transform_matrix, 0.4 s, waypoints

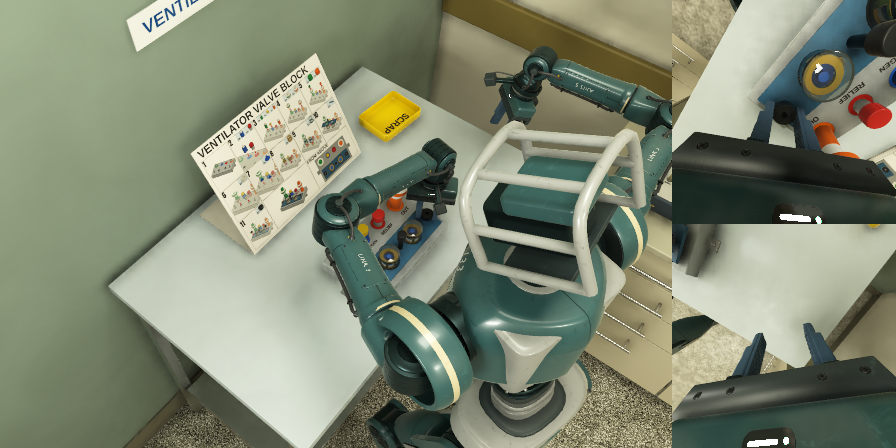R 439 -399 151, 13 21 -97, 86 -50 0, 53. L 389 -135 66, 1 0 -100, 71 70 0, 27. Base. Camera -213 564 1299, 47 -33 -82, -59 -81 -1
right matrix: 0.487 0.864 0.128 0.439 0.838 -0.503 0.211 -0.399 0.246 0.004 -0.969 0.151; gripper: 0.053
left matrix: -0.705 0.710 0.005 0.389 0.710 0.705 -0.001 -0.135 -0.004 0.003 -1.000 0.066; gripper: 0.027
base: 0.000 0.000 0.000

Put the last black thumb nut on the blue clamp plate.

left matrix: -0.705 0.710 0.005 0.389 0.710 0.705 0.000 -0.135 -0.004 0.004 -1.000 0.062; gripper: 0.018
